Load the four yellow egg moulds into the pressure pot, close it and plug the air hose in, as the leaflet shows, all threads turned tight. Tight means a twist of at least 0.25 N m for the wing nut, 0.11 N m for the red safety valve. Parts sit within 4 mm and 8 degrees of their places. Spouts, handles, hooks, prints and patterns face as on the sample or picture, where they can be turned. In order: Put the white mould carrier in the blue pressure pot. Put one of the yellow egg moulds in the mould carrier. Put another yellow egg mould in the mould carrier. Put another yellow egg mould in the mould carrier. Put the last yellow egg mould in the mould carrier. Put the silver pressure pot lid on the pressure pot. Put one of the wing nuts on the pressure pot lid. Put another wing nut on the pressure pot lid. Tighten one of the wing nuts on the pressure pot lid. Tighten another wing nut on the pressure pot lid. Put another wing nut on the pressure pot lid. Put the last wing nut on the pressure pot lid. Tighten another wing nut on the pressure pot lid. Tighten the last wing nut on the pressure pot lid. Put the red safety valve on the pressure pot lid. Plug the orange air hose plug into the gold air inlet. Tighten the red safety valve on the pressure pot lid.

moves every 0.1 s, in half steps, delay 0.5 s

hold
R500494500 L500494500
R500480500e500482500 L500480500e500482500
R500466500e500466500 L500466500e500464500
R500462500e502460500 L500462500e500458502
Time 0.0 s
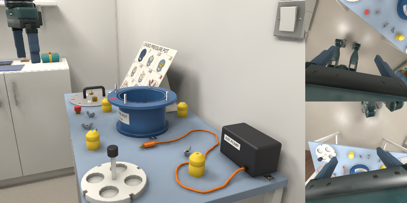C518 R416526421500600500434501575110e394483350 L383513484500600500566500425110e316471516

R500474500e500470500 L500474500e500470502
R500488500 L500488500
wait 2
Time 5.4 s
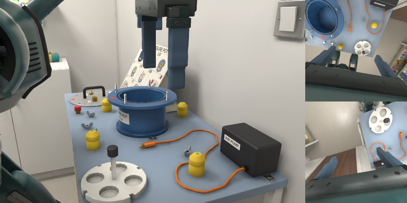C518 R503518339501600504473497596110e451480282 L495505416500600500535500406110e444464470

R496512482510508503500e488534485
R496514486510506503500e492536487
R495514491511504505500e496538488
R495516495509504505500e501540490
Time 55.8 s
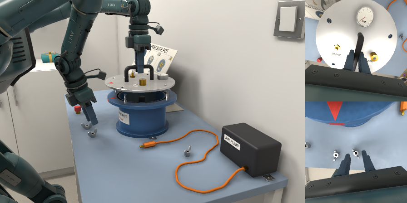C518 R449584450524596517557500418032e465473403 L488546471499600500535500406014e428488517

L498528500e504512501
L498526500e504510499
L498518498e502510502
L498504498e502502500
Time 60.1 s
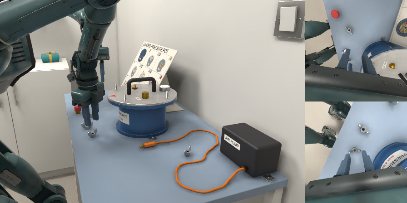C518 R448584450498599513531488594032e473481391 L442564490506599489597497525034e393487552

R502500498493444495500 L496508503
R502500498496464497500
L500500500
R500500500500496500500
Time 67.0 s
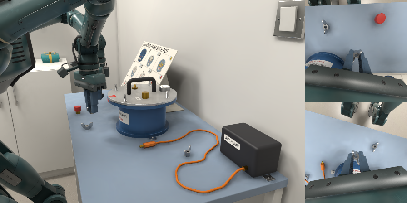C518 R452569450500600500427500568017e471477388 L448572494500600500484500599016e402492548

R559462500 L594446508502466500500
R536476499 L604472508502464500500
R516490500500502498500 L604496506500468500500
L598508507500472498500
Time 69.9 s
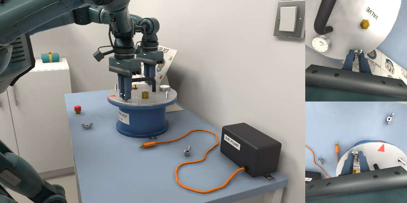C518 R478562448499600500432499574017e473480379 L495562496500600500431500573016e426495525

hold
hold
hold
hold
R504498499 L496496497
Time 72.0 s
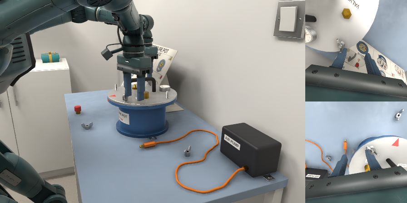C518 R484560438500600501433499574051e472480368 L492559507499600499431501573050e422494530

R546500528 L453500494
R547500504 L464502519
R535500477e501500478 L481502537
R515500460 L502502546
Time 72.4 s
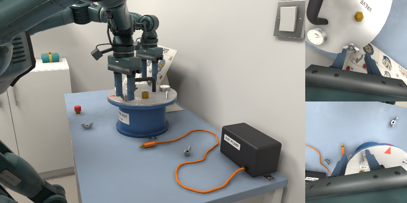C518 R479560443499600500433499574050e473480375 L494559500500600500431500573050e424493528

R492500453 L524502545
R470502458 L541502533
R456502472 L548500514
R453502492 L541500488
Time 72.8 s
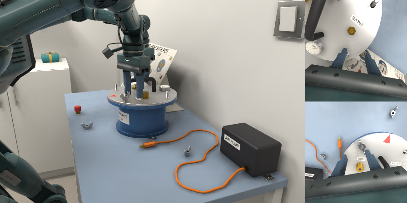C518 R487560447499600501432499574051e474482376 L486559499500600499431501573051e419491534

R462500519 L524500467
R481500539 L504500457
R503500550e502500548 L481500452
R526500545e504504542 L465498462e485480512
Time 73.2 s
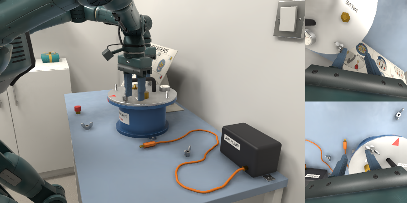C518 R484560439500600501433499574051e473480368 L491559507500600499431501573050e422494531

R544498530 L453500480e475478524
R547500508 L457500508
R538502483 L471502528
R520500465 L489502542
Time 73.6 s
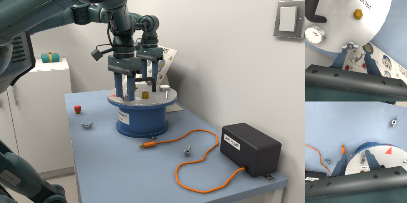C518 R479560443499600500433499574050e473480374 L494559501500600500431500573050e424494528

R498500452 L513502549
R476502453 L532502542
R459502467 L546500526
R452502486e493484491 L545500504
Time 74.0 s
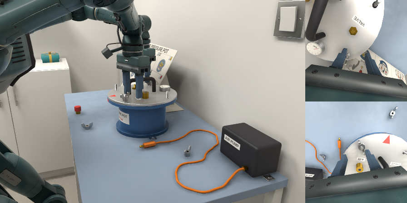C518 R486560447499600501432499574051e474482376 L486559498501600499431501573051e419491533

R459500514 L533500477
R476500533 L517500461
R494500547 L496500452
R519500548 L474500455
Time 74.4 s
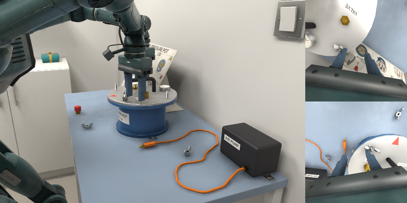C518 R485560439500600501433499574051e473481368 L489560506500600499432501573050e421493532

R539500537 L458500469
R548500514 L453500492
R543500488 L462500519
R526500468 L478502535
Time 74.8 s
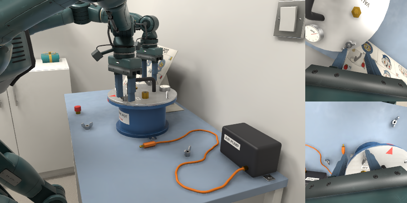C518 R478560442499600500433499574050e473479374 L495560502500600499431500573050e425494527

R504500455e494492456 L500502546
R481502452e490486455 L522502545
R463502463e491486465 L539500535
R451502480e494488485 L547500516
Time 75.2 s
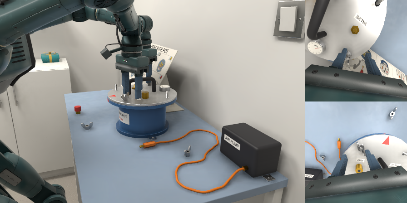C518 R486561447499600500432499574051e474482377 L487560498500600499431501573051e420491532

R455502508 L541500488
R472502530 L526500468
R490502546 L508500457
R502502548 L496502454
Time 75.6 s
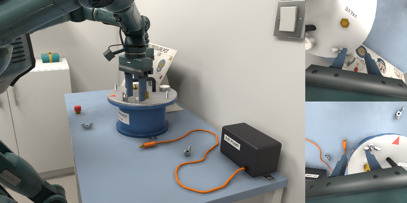C518 R486561440500600502433499574051e473481370 L487560504500600499432501573050e419492534

R499504538 L501506462
R493506523 L506508473
R493504509 L507504489
hold
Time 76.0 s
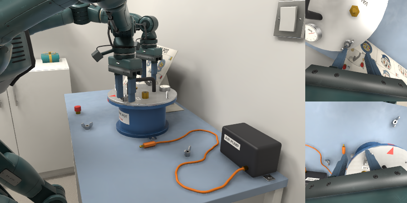C518 R478561442500600501433499574050e473480373 L495560503500600499431500573050e425494527

L500500500
R500500500
R500500500500500500473 L500500500500500500474
hold
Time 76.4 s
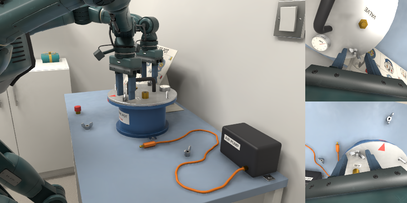C518 R478562448499600501432499574051e474481378 L495561497500600499431500573050e426495525

R500500500500516500500 L500500500500514500500
R500500500500554500500e493484505 L500500500500548500500
R502500498500586500500 L500500502500576500500
R500500498500600500500 L500500500500588500500
R500500498498598500500e489478508 L500500500500590500500
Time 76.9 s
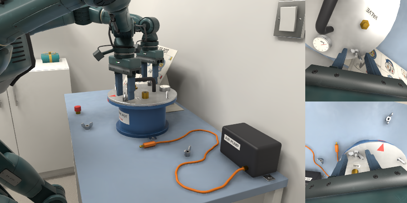C518 R478562448499600501432499574041e474481378 L495561496500600499431501573040e426495525

R500502498498586500500 L500500500500590500500
R500502500500564500500 L500500500500590498500
R500502500500536500500 L500500500500590498500
L500500500500588500500
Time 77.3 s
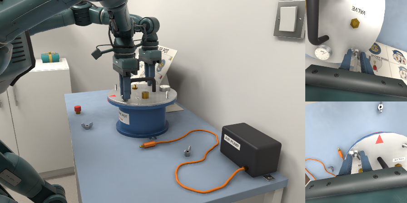C518 R478562449499600502477498597024e472477379 L495561496500600499470501595024e426496526

L500500500500580500500
L500500500500562500500
L500500500500534500500
hold
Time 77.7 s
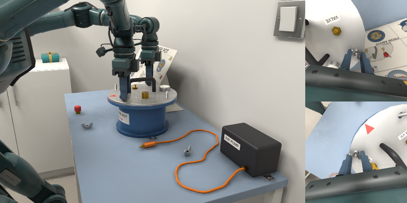C518 R478562449500600501522499598025e471475381 L495561496500600499534501594024e426498526

hold
R500502500500504502519 L500500500500504500519
hold
R500500500
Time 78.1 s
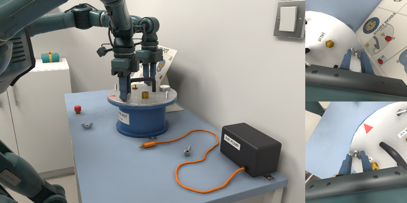C518 R478562449500600501522499597025e471474381 L495561496500600499569501572026e426499527

hold
R500498500
R500488500 L500490500
R500474500e490482497 L500478500e499482496
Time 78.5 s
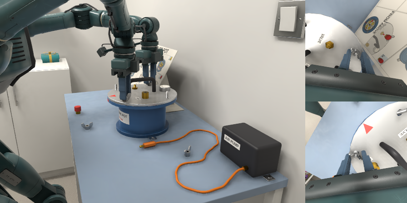C518 R478562448499600501523499597035e471475381 L495561496500600499570501571032e426499527

R504452497500502498500 L498456498500502500500
R509436495500508498500 L493440495500506500500
R528440484500526500500 L478440489500520500500
R549460471500546500488 L461456479500536500488
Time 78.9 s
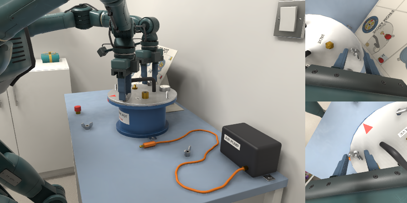C518 R478561448499600501524499597044e471474380 L495560496500600499571501571045e426499527

R567476461498562500500 L440476472500552500500
R579486457500572500500e506512467 L426488463500564500500
R582490453500576500500e512522466 L418496461500572502500
R584494450500578500500e514528468 L418496457500574502500
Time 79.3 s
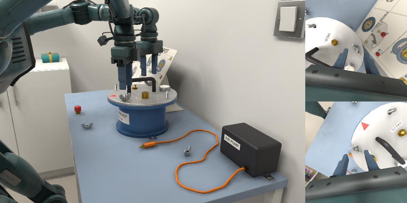C518 R481550447500600502532499595044e468469377 L493550495500600499575500566045e425493527

R583498455500578500500e517534474 L418496457500574502500
R575510458500578500500e518536481 L418496459498572500500
R564530465498576500500e515532490 L425494456498570500500
R555550470498576498500e517540494 L433492454500566502500
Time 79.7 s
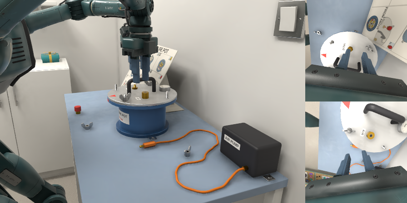C518 R496546438499600501573499568032e468471370 L479546489500600500596500528033e418490534

R545568476500578498500e520546497 L450500458500560502500
R538582479500578500500e520554495 L463518467500552502500
R534588483500578500500e519552504 L468544474500556500500
R534590483500578500500e517552506 L469566478500564500500
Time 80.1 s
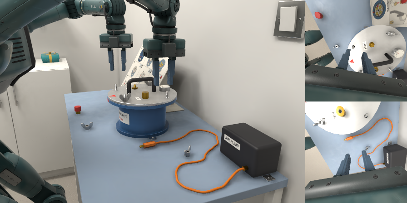C518 R511548428499600501598501519032e472478366 L462545480501600499597499477033e413489538

R534588483500576498500e515556506 L467580480500568502500
R532584484500574500500 L465582478500572502500
R524568487500560500500 L463584479500574500500
R517544492500540500500 L465582480500572500500
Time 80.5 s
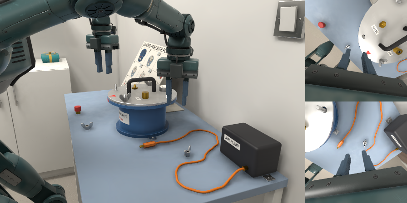C518 R519565423499600501593501464032e476489366 L453549473500600500579500439033e415491538

R508522497500520498500 L465580480500570500500
L467576480500566500500e515534490
L474558485500552500500
L483538490500536500500
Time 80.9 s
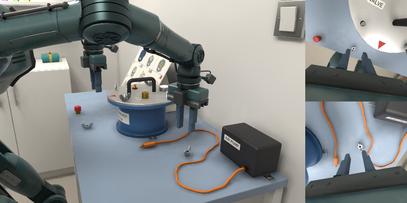C518 R526582419499600500563501423032e478499368 L446566469500600500539500408033e418500538

L491520495500518500500
L498508498500506500500
hold
hold
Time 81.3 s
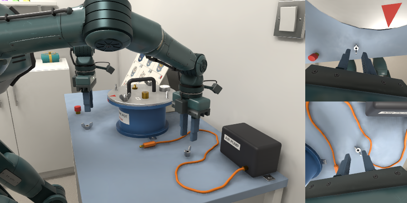C518 R527584419500600500556500417032e479500369 L439581465500600500494500400033e421508536

R499512494 L498512502500500500500
R499526490500502500500 L498526502
R499546490 L498544502500502500500
R499556494500502502500 L498552502
R499550496 L498546500
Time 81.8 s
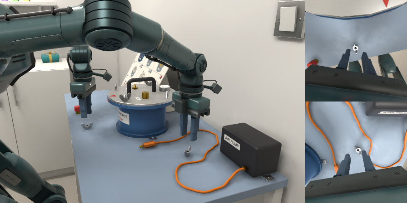C518 R527584419500600500556500417032e479500369 L438584465500600500486500401033e421509535

R502534500e503530504 L498532500
R500516500 L500516500
hold
R500500500
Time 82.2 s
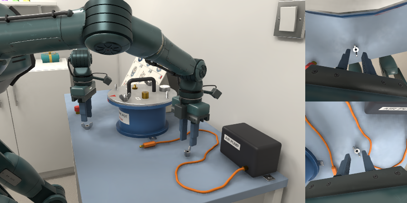C518 R526591417500600500556500417032e479505369 L438590465500600500485500401033e421514535

R500500500500500500478 L500500500500500500478
hold
hold
hold
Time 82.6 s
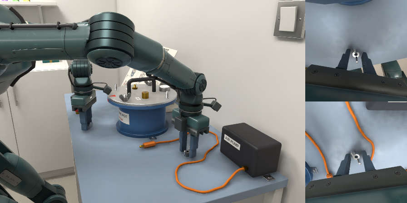C518 R526597417499600500555500417032e480509369 L438596465500600500485500401033e422517534

hold
R500500500500500500494
L498500500500500500494
hold
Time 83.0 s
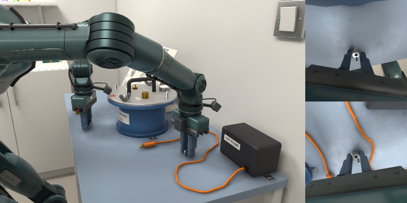C518 R526597416499600500555500417016e480509369 L438596465500600500485500401017e422517534

hold
hold
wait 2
R500488500 L502486500
R500474500 L502468500
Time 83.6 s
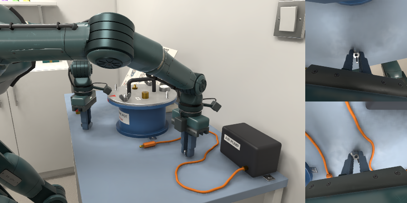C518 R526597417499600500555500417016e480509369 L437596465500600500485500401016e421517535

R500450502 L500438500
R497432506500502498500 L500414500
R491420525500508498500 L506396503500496500500
R482418545498512500500 L515390508500490500500e485432510
R474424562498516502500 L533398522500476500500
R473430570500518500500 L555412533500464500500
R472432574500520500500 L572424543500452500500
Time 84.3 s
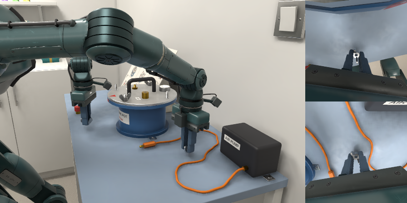C518 R526590417500600500555500417016e479504367 L437587465500600500485500401016e420510536

R472430574500520500500 L581432548500446500500
R472430576500522500500 L581440550500444500500
R472432574500522500500 L573448545500450500500
R473438568500518500500 L553462531502464500500
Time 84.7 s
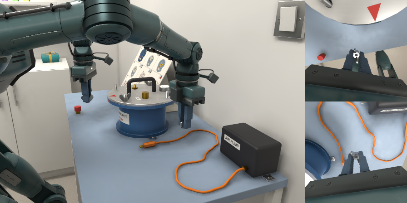C518 R523576425500600500549500413016e478497371 L441568467500600500493500400016e418500538

R478446559500516500500 L531478518502478500500
R484462543500512500500 L515490508500490498500
R491476525500508500500 L506496503500496498500
R496490513
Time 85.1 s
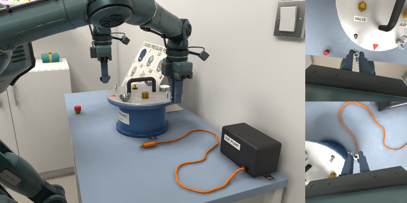C518 R517559443500600500533500406016e476488384 L459551477500600500534500406016e415494539

hold
hold
hold
R500512500 L498512498e498498500
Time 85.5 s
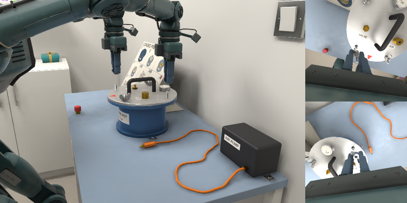C518 R513549454500600500523500403016e474485391 L465547481500600500547500412016e415492538

R502522500e500506502 L496524497
R502534500e503510504 L494534497
R502536502502500500500 L496538497
R500534500 L496536499
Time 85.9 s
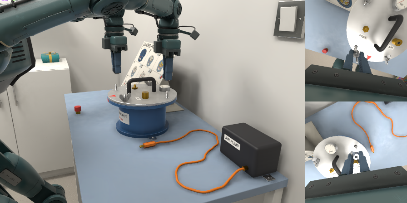C518 R513548455500600500522500402016e474485392 L465547481500600500547500412016e416492538

R500526500 L498528498
R500526500 L500524498
R500526500 L500526500
R500524500 L500528500
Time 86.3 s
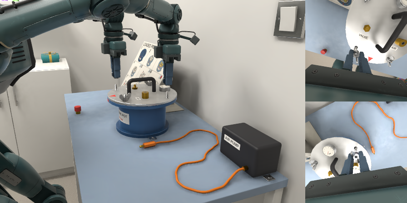C518 R513555456500600501522501402016e475487392 L464553480500600500547500412016e416494538

R500522500 L500522500
L500512500
hold
R500504500
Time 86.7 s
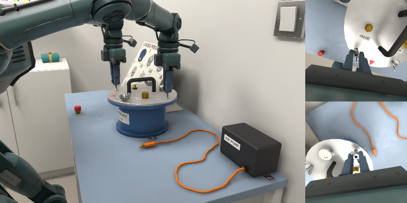C518 R513560455500600501522501402016e476490392 L464559480500600500547500412016e416497538

hold
R502500500 L502500500
hold
hold
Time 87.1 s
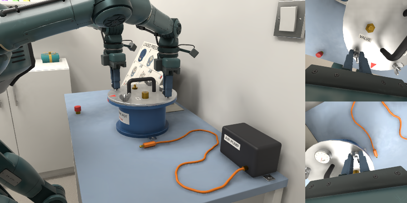C518 R513563455500600501522501402016e476491392 L463561480500600500547500412016e417498538

hold
R500500500 L500500500
hold
hold
hold
R500500500500500500534 L500500500500500500534
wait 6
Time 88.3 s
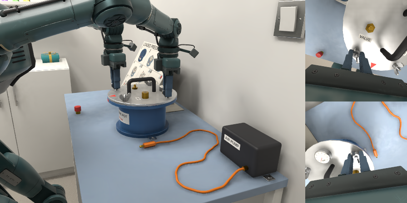C518 R513563455500600501522501402027e476491392 L463561480500600500547500412028e417498538

R504496497 L498496500
R507490495 L492490503
R511486492 L488488504
R511488492 L487488506
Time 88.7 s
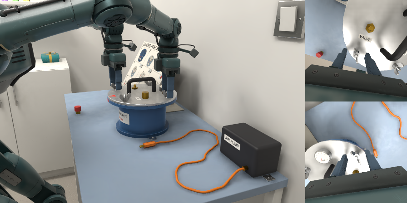C518 R513563455500600501522501402050e476491392 L463561480500600500547500412050e417498538

R522492485 L475492509
R537498477 L457496514
R532500465 L459500526
R510502454 L479502541
R479500452 L507502550
